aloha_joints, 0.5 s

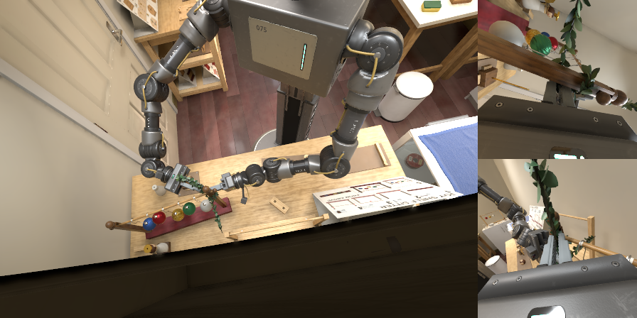R joints 66 27 -104 55 11 68 -109, 603 -91 289, -14 99 -8, 99 14 -3, 7. L joints 30 11 -72 78 23 -3 -46, 596 -82 221, 75 -66 0, 12 13 98, 7. Torso joints 921. Base. Camera 655 253 1104, -25 -30 -92, -51 85 -14
[0.526, 0.186, -1.261, 1.361, 0.407, -0.058, -0.806, 0.06, 1.157, 0.479, -1.811, 0.957, 0.190, 1.182, -1.907, 0.06, 0.921, 0.000, 0.000, 0.000]

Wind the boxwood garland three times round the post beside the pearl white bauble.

[0.527, 0.186, -1.261, 1.360, 0.406, -0.058, -0.806, 0.20, 1.158, 0.479, -1.812, 0.957, 0.190, 1.183, -1.907, 0.04, 0.921, 0.000, 0.000, 0.000]
